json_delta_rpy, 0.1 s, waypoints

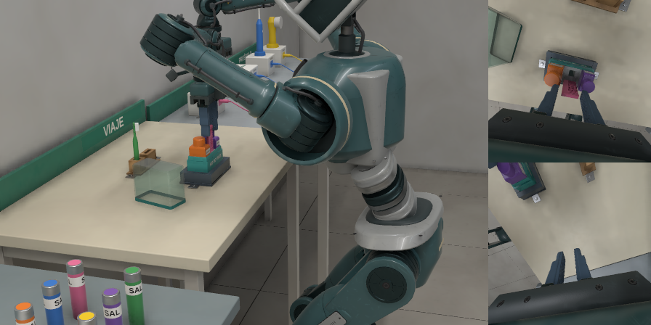R 459 -179 184, -1 0 -100, 100 -4 -1, 19. L 360 36 123, 0 -1 -100, 10 -100 1, 42. Base. Camera -419 1525 617, 40 -86 -33, -91 -41 -3

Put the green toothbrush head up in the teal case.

{"left": {"position": {"x": 0.1, "y": 0.0, "z": 0.1}, "rotation": {"roll": 0.7, "pitch": 0.1, "yaw": 0.5}}, "base": {"forward": 0.3, "left": 0.1, "turn_left": 0.0}}
